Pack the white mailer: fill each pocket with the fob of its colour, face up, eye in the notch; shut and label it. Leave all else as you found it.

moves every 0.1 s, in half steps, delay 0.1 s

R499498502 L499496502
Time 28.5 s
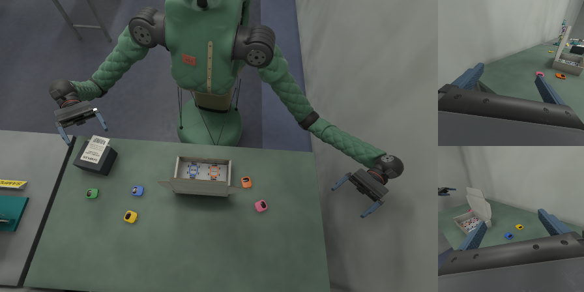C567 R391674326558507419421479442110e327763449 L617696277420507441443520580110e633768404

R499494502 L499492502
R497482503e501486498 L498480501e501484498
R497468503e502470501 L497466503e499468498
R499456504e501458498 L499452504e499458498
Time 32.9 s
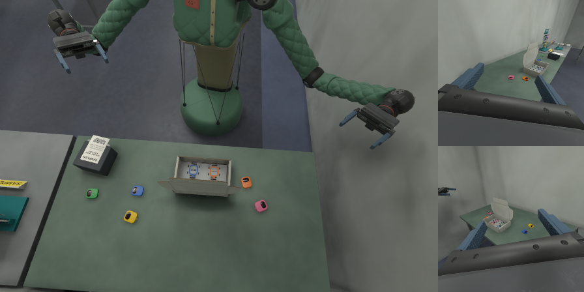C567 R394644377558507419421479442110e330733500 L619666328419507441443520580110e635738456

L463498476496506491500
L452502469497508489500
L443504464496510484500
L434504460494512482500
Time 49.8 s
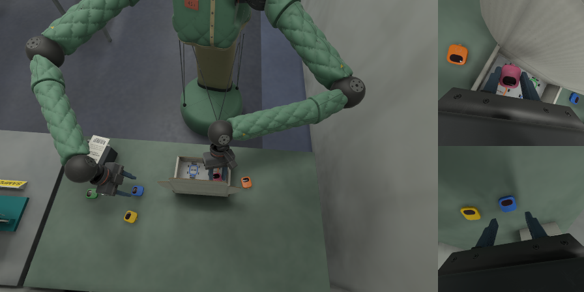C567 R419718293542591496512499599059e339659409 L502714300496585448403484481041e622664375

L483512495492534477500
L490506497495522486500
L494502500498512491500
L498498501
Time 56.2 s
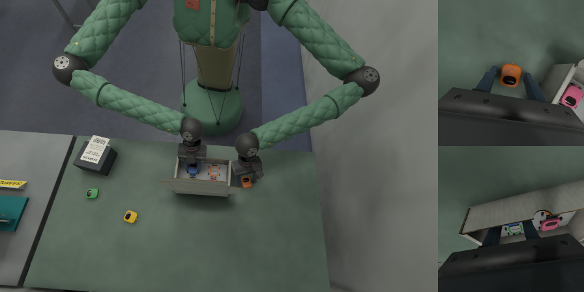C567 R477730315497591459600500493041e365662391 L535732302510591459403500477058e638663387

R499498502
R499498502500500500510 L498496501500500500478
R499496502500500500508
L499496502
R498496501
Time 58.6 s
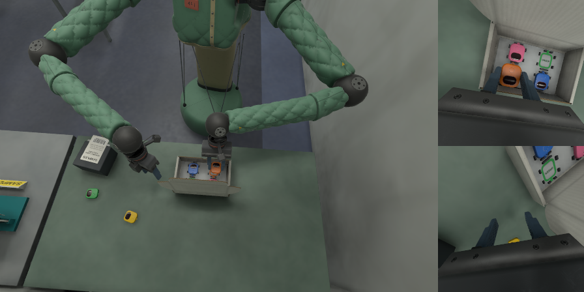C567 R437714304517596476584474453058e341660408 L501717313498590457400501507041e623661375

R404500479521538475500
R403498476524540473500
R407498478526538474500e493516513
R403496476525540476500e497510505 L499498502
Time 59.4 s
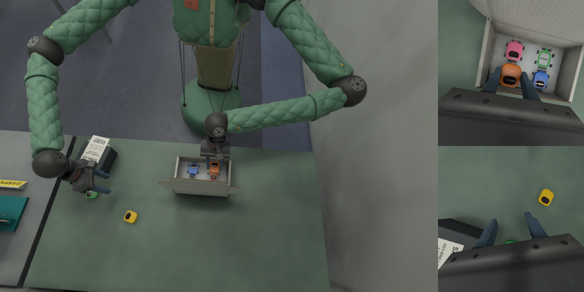C567 R393715293546589495527481406058e332667418 L500718314497591458400500507041e622662375

R408510482527534482500
R423514488522528487500
R438514492517522490500e523502477
R456508495512516493500e523500475
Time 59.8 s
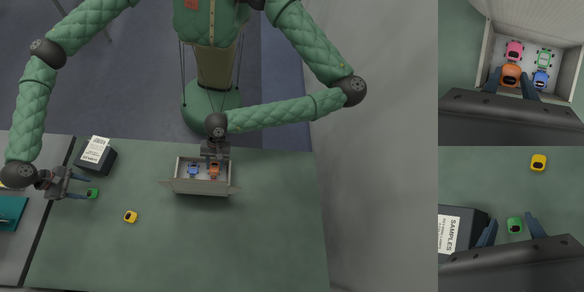C567 R376718290554584499506495400058e333669417 L500718314497591458400500507041e622662375

R472502497507510496500
R489502501
hold
hold
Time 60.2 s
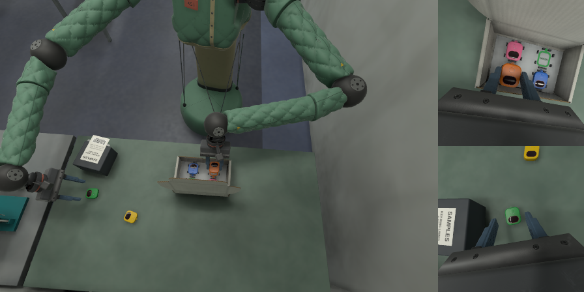C567 R371719289557582500500500400058e333668417 L500718314497591458400500507041e622662375

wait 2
R504496501 L501498502
hold
R504496501 L502498501
hold
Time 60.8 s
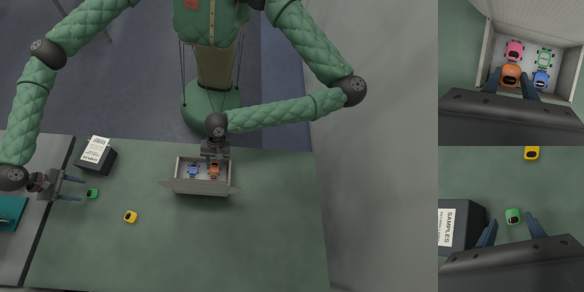C567 R371719289557582500500500400058e334668417 L500718314497591458400500507041e622662375

hold
hold
R510518503 L499522502
R520538501 L497546503
R525546500501500502500 L498548501
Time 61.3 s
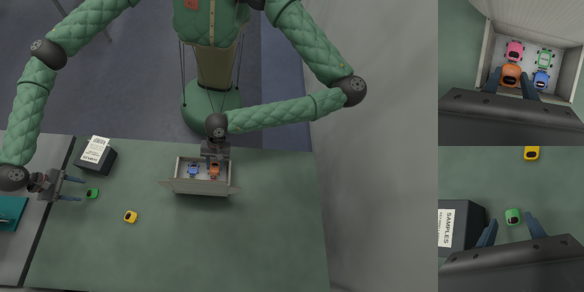C567 R372720289557582500500500400058e334669416 L500720313497591458400500507041e622663375

R518538501 L500532500
R512530503500500500500 L501522502
R505520503 L501516504
R501508502
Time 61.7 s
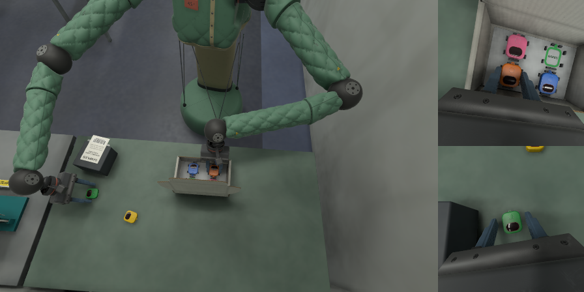C567 R376731289556583501500501400058e336674416 L499729313497591458400500507041e621667375

R499500502
hold
R499496502500500500478 L500498500500502500510
L500498500500502500508
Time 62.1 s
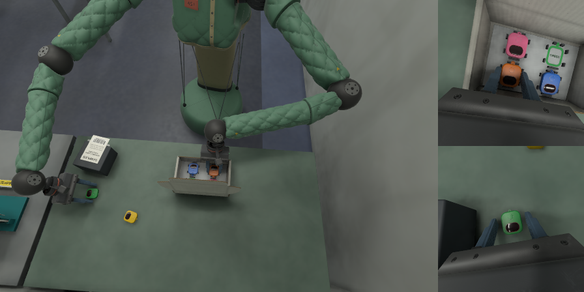C567 R376731289556583500500501400058e337675416 L499730314497591458400500507041e621667375

L501498502500500500500
R501496502
hold
R501496502500500500492
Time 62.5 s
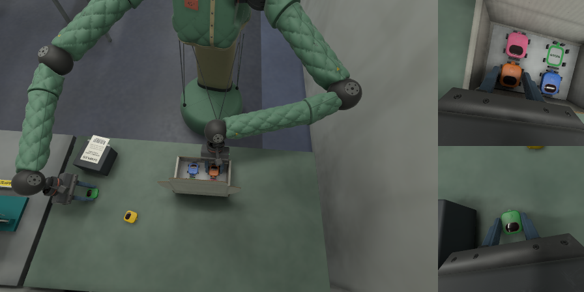C567 R376731289556583501500501400041e337675416 L499730314497591458400500508051e621667375

hold
hold
hold
hold
R499470502495494503500 L500470500
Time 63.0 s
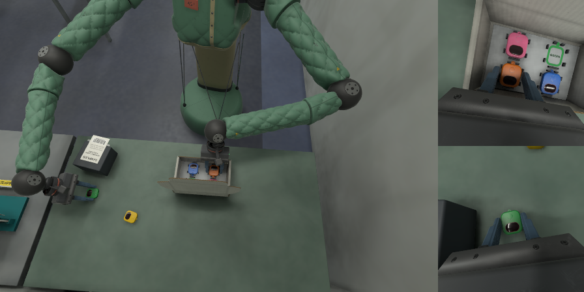C567 R376731289557582501500501400041e337675415 L499730314497591458400500508049e621667375

R501448502488486505500 L500442500499498502495e494474490
R507450506477468508500e505476487 L502424501504486509500e498472491
R514470510467448514500 L503418497509470519500
R524478510461436516500 L504410491515456529500
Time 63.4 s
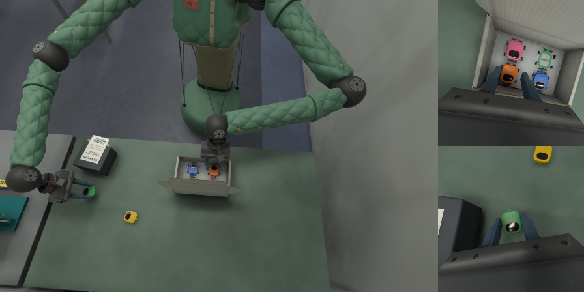C567 R377724289552585500518489402041e334671416 L499718313496591459400495500044e622663375

R534482511459432516500 L507404487522444535500
R542482513459432516500 L511400488525438538500
R545482516461432516500e506498491 L514400487526438534500
R553484518462428517500e506492493 L515398481529438532500
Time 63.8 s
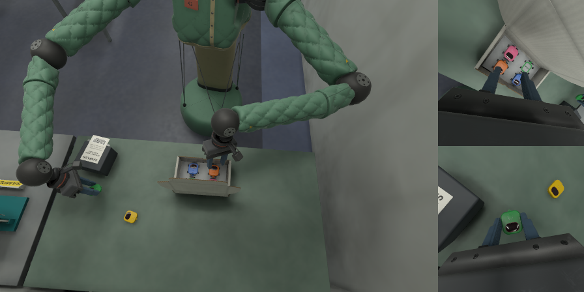C567 R384720291542591496565467431041e333669418 L501697310486595471413474457044e624659376

R557484519464428518500 L516400479530438528500
R559486520466428518500 L520410472533440525500e488480489
R561482518466428518500 L520418464535440524500
R563482519466428520500 L521432452536442522500
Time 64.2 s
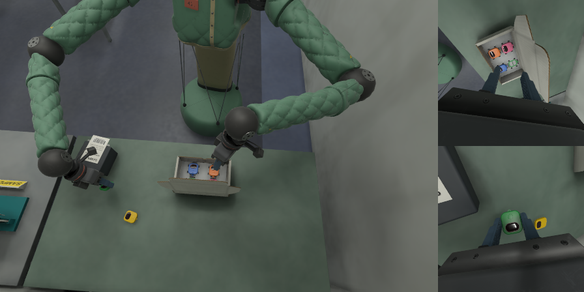C567 R397717295532594491593467485041e331667418 L505677305476596485449475418044e625655375

R567482522468428520500e512494487 L521450445535446517500
R569482522470426521500e515490481 L516472446530456512500
R569482520471426523500e521492476 L512490454525468509500
R570482518473426524500e524490473 L507500465515478506500
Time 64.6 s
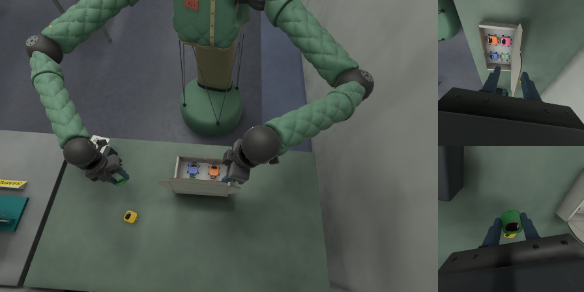C567 R412714299524596484589485543041e332664417 L509668293468595499484494401044e621652372

R574480519474426526500 L504500478510486503500
R572480519474426526500 L500498492
R570482518476426527500
R570482516478428529500e534482465
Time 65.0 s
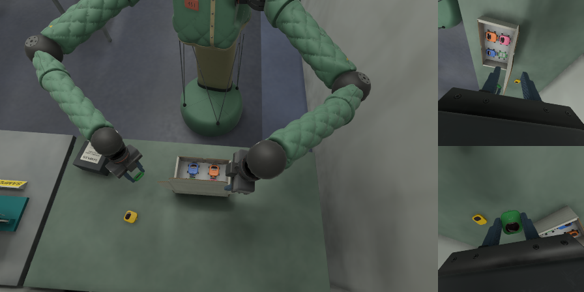C567 R427711303516596476552513584041e335661413 L510669288466594503493500400044e618653371

R573484513477428531500e539476461
R570486510479428532500e539476463
R568490510481428532500e541480463
R567492505481428534500e546478460
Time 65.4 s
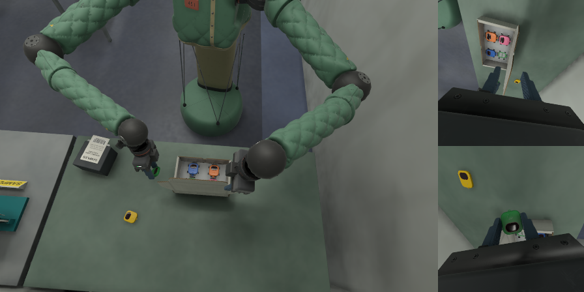C567 R443708305508594467495533594041e341655406 L510669288466594502493500400044e618653371

R564496502483430535500
R564500500484430537500
R563506498484430539500
R560512493483432541500
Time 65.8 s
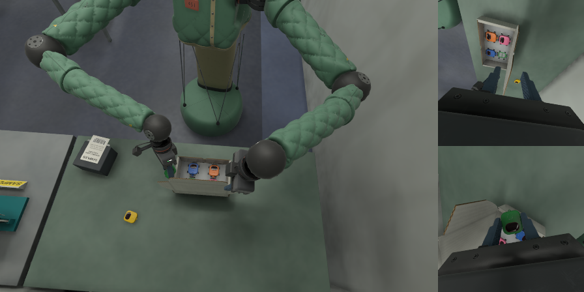C567 R458708305503591458439535571041e350649399 L510669288466594502493500400044e618653370

R559516489485434542500e562478460
R552520485485440540500e559476464
R547524486488444538500
R536524489490456530500
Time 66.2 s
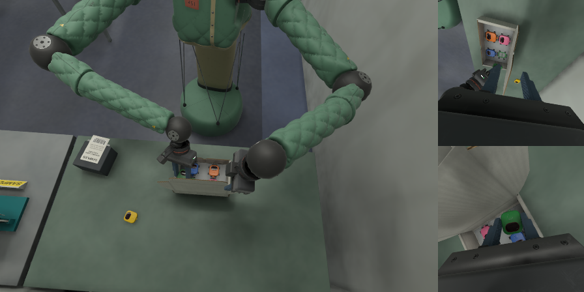C567 R470714302498586448406516530041e361642391 L510669288466594502493500400044e618652370

R525514490491468525500
R514510495496480515500
R509504498498488508500
hold
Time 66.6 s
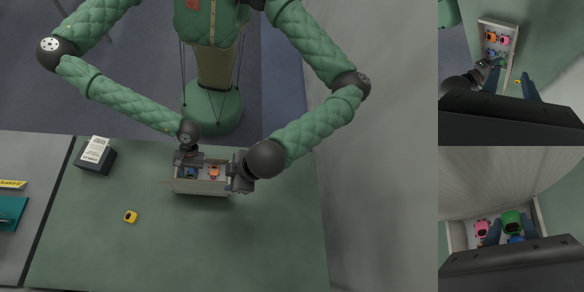C567 R475717299496583444400501508041e369640388 L510669288466594502493500400044e618653370

hold
hold
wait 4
R497498503 L497496503
hold
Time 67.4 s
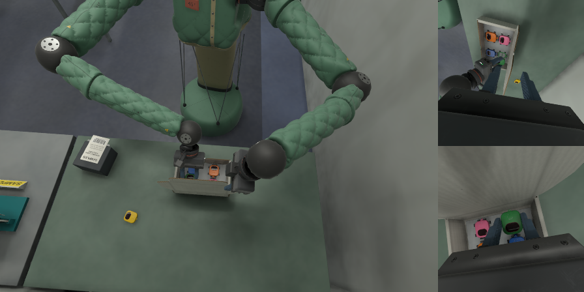C567 R476717299496582443400500507041e369640387 L510669288466594502493500400044e618653370

R497496503 L497494503
hold
L497496503
R499502502
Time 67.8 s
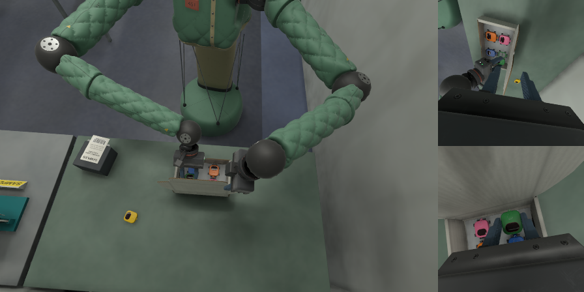C567 R475717300496582443400500507041e369640388 L510669288466594502493500400044e618652370

R499522502
R499544502499502502500
R501546502
R501534502
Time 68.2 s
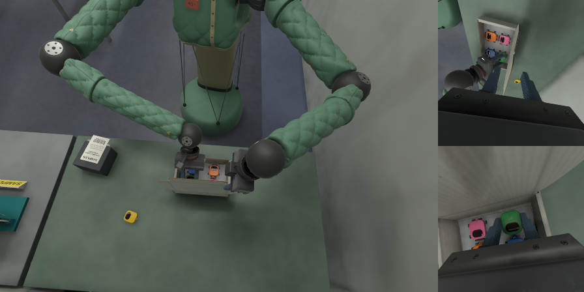C567 R476724299495582444400499508041e370643387 L510669289466594502493500400044e618653370

R499520502
R499514502501500498510
R499508502501500498508
R497500503500500500500
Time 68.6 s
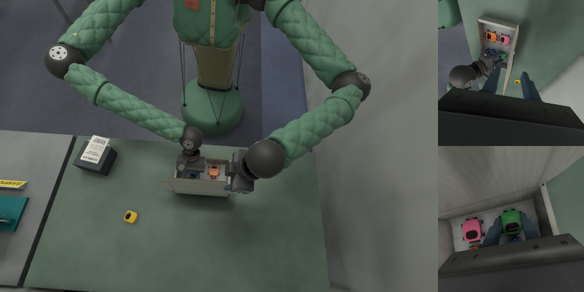C567 R476729299495582444400500508047e371647387 L510669289466594502493500400044e618653370

hold
R499496502
hold
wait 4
R499470502 L478496505500500500484
